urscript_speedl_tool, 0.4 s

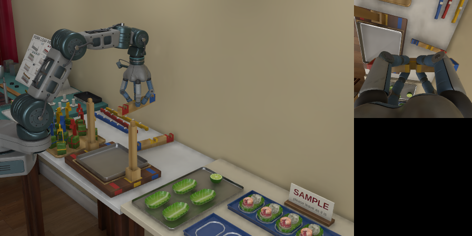R -142 639 1664, 0 100 0, 99 0 16, 30, tips 0 -25 157, 25 0 157, 0 25 157, -25 0 157. Base. Camera 879, 1 39 92, 100 -3 0

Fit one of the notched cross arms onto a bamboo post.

speedl(in_tool([-0.232, -0.035, -0.156, -0.01, 0.01, 0.12]), a=5)
rq_move(230)
set_thumb([0.000, 0.000, 0.000])
set_index([0.000, 0.000, 0.000])
set_middle([0.000, 0.000, 0.000])
set_ring([0.000, 0.000, 0.000])
set_base([0.000, 0.000, 0.000])
